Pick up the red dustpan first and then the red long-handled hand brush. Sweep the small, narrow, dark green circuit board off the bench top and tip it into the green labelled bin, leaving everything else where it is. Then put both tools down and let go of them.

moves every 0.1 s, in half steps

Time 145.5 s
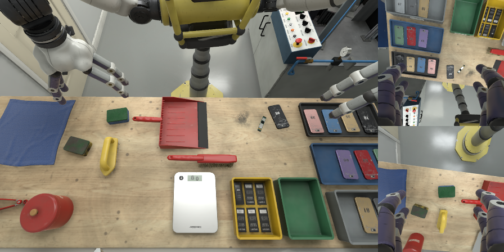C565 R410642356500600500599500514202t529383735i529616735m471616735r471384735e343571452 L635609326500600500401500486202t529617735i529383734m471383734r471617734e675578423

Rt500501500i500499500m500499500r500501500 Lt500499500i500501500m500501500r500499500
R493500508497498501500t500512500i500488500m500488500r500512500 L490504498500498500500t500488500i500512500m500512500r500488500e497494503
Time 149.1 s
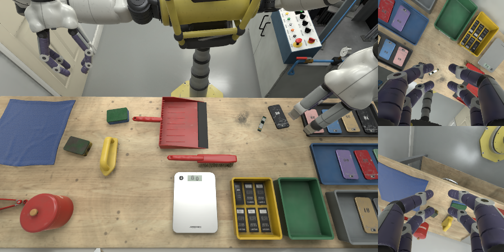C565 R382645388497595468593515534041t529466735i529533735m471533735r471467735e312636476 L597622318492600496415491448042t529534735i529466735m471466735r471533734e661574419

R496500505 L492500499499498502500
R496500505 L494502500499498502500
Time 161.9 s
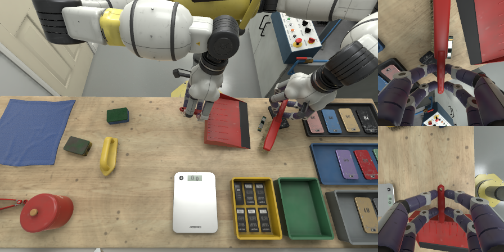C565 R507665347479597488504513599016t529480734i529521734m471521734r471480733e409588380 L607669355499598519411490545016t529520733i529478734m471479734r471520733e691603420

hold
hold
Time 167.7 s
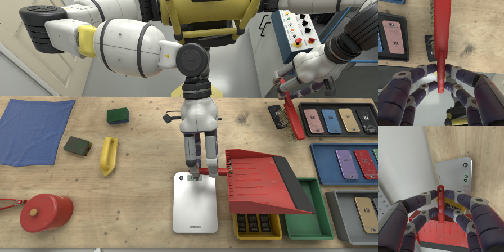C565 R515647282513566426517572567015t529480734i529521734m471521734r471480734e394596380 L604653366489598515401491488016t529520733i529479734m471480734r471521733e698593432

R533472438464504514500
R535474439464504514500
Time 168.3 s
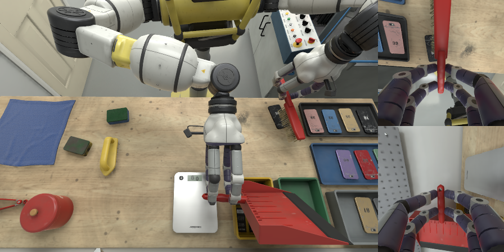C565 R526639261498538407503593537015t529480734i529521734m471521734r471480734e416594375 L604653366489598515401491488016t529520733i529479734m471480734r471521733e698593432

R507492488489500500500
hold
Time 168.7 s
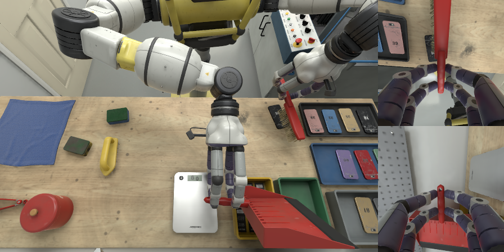C565 R527638259497534406502594534015t529480734i529521734m471521734r471480734e418595374 L604653366489598515401491488016t529520733i529479734m471480734r471521733e698593432

hold
R514482501499500508500
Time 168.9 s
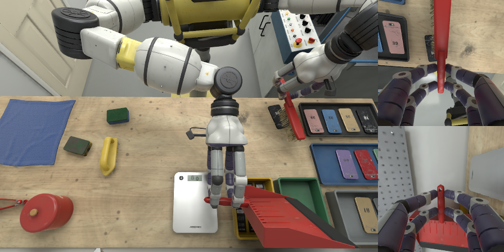C565 R527638259498533406502594533015t529480734i529521734m471521734r471480734e417595374 L604653366489598515401491488016t529520733i529479734m471480734r471521733e698593432

R528464500500500517500e550464509
R544446503499500525500e574452515
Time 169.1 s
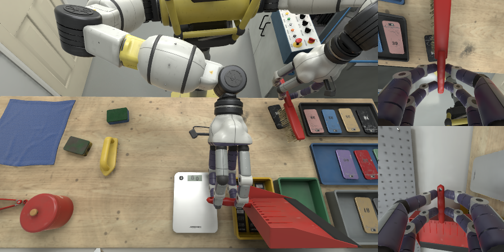C565 R529634259495533406495594533015t529480734i529521734m471521734r471480734e422591375 L603653366489598515401491488016t529520733i529479734m471480734r471521733e698593432

R551440501501500530500e587454515 L502498501
R558442502500502532500e595462515
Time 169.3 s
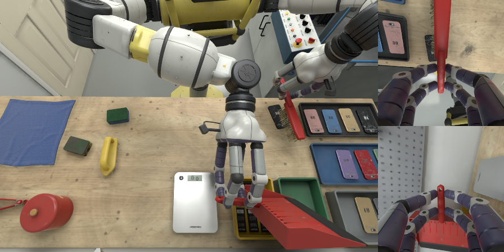C565 R535628259491533406483593534015t529480734i529521734m471521734r471480734e432586377 L604653366489598515401491488016t529520733i529479734m471480734r471521733e698593432

R564444502500500532500
R570450502499500534500
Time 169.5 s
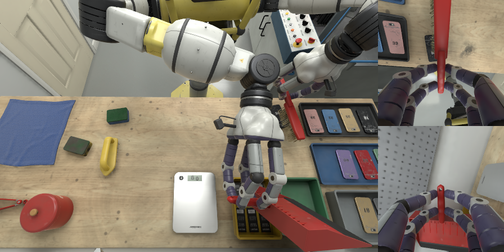C565 R542622259487532406471589535015t529480734i529521734m471521734r471480734e443582378 L604653366489598515401491488016t529520733i529479734m471480734r471521733e698593432

R569458500498500532500
R565468500496500526500 L500498500496500500500
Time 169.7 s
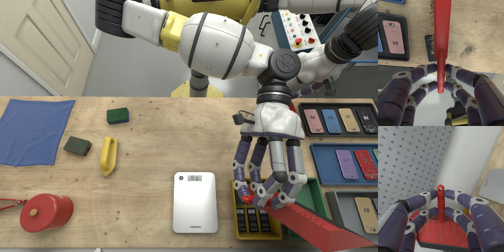C565 R547618259484531406462585535015t529480734i529521734m471521734r471480734e454581380 L604653366489598515401491488016t529520733i529479734m471480734r471521733e698593432

R551472501496500520500
R527482502496498509500
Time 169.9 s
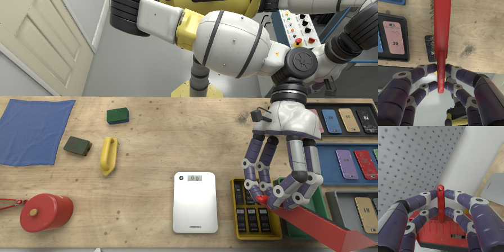C565 R553615259480529407453581536015t529480734i529521734m471521734r471480734e463581382 L604653366489598514401491488016t529520733i529479734m471480734r471521733e698593432

R508492501
hold
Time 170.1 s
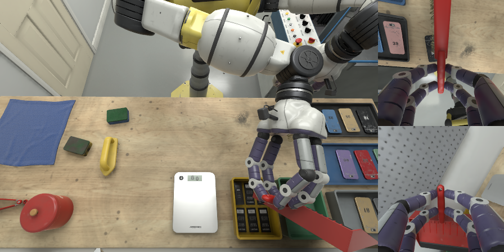C565 R556614259479529406450579535015t529480734i529521734m471521734r471480734e465581382 L604653366489598514401491488016t529520733i529479734m471480734r471521733e698593432

hold
hold
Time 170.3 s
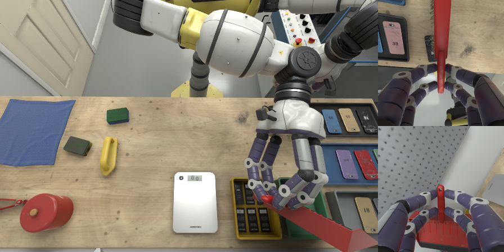C565 R556614259480528406451580534015t529480734i529521734m471521734r471480734e464581382 L604653366489598514401491488016t529520733i529479734m471480734r471521733e698593432

R499498502498500499500
R497498501
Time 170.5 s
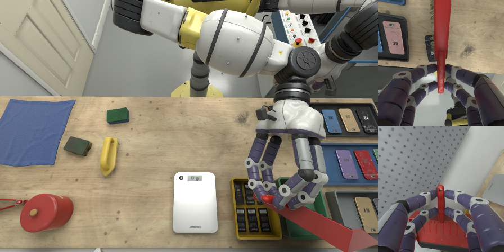C565 R556614259480528406451580534015t529480734i529521734m471521734r471480733e464580382 L604653366489598514401490488016t529520733i529479734m471480734r471521733e698593432

R487494499500502494500
R471488501503502486500t500522491r500533485
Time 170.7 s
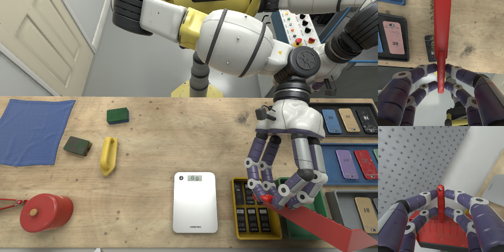C565 R555613259479528406451580534015t529480734i529521734m471521734r471480733e463580382 L604653366489598514401490488016t529520733i529479734m471480734r471521733e698593432

R451486510508504480500e444484499
R431490522512506475500e422480501
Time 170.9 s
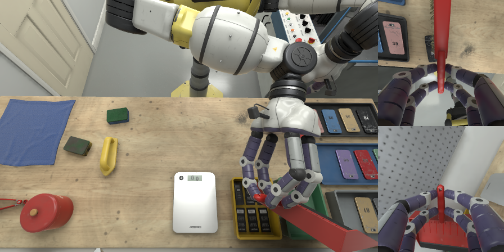C565 R549612260480532407458583537016t529480734i529521734m471521734r471480734e457579382 L604653366489598514401490488016t529520733i529479734m471480734r471521733e698593432

R421500537517506473500
R415512550523506475500
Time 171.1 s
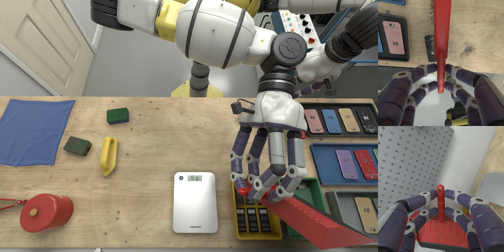C565 R541612264482539410466584543016t529480734i529521734m471521734r471480734e446577382 L604653366489598514401490488016t529520733i529479734m471480734r471521733e699593433

R418520560525508480500
R423528564526508483500
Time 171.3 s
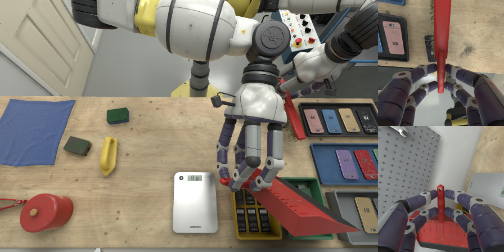C565 R532615271484547414474582550016t529480734i529521734m471521734r471480734e434576382 L604653366489598514401490488016t529520733i529479734m471480734r471521733e699593432

R428536562530508484500e427500505
R427542563533508487500 L500500500501500498500
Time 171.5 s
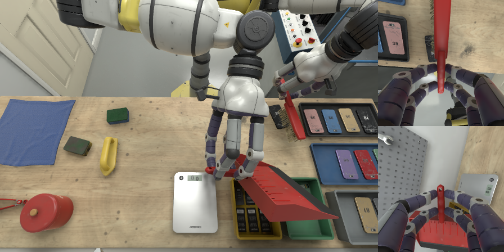C565 R524619278485556419479579558016t529479734i529521734m471521734r471480734e425576383 L604653366489598514401490488016t529520733i529479734m471480734r471521733e699593433

R431542565535506488500
R432546568537506489500
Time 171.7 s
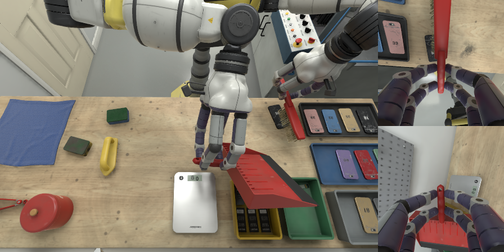C565 R516624286487566426483572567016t529480734i529521734m471521734r471480734e416578384 L604653366489598515401491488016t529520733i529479734m471480734r471521733e698593432

R435548566534508490500
R436548567534508490500e441516507
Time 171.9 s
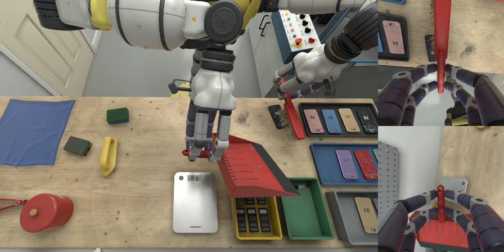C565 R509630294488574434487565575016t529480734i529521734m471521734r471480734e408580384 L604653366489598515401491488016t529520733i529479734m471480734r471521733e698593432

R438550570534506490500
R440548569532506491500 L498498499
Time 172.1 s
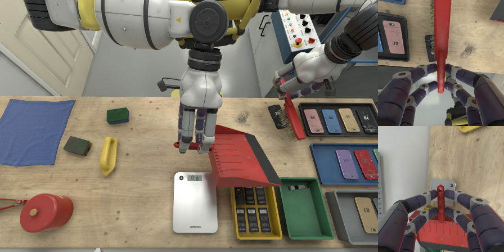C565 R502636302490581443491557582016t529480734i529521734m471521734r471480734e400582386 L604653366489598515401491488016t529520733i529479734m471480734r471521733e698593432

R442552569532506491500 L492504493
R444552570532504491500e441530509 L483514484498502499500
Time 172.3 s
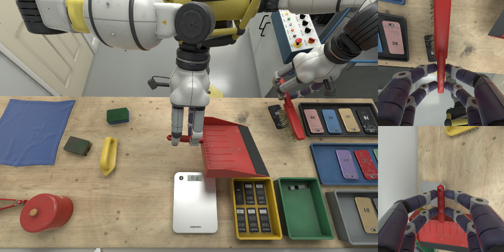C565 R496642310491587451494548587016t529480734i529521734m471521734r471480734e392586387 L603654365489598515401491488016t529520733i529479734m471480734r471521733e698593431

R446556571532504491500e442532511 L467526476
R447558567532504491500e444536510 L457536468498502499500
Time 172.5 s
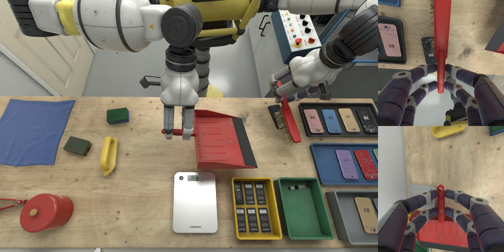C565 R490648318493591460496540592016t529480734i529521734m471521734r471480734e385589388 L600656363489598515401491489016t529520733i529479734m471480734r471521733e695594428

R453570559532504491500e451544504 L451544461498504499500
R461580549531502493500e462548498 L451542461
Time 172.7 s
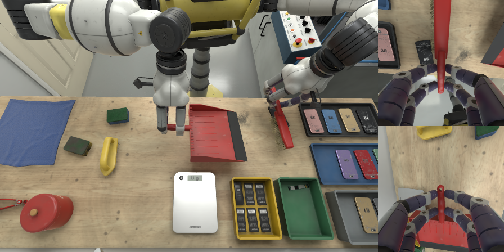C565 R485655325496595469498531595016t529480734i529521734m471521734r471480734e379594389 L594661359490598516401491490016t529520733i529479734m471480734r471521733e690595423

R471584540527502496500e473548493 L461542469496502500500
R479580530523500496500e481542493 L472540478496502500500
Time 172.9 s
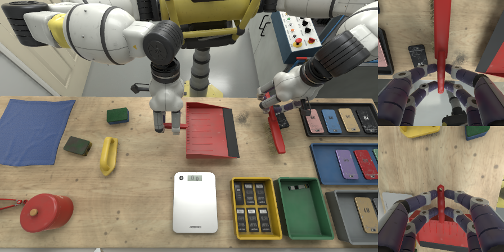C565 R482665330497598479499521598016t529480734i529521734m471521734r471480734e375599389 L590666355490598516401492491016t529520733i529479734m471480734r471521733e686597419

R487564516516500498500 L487534490
R494550510510500497500 L495530496
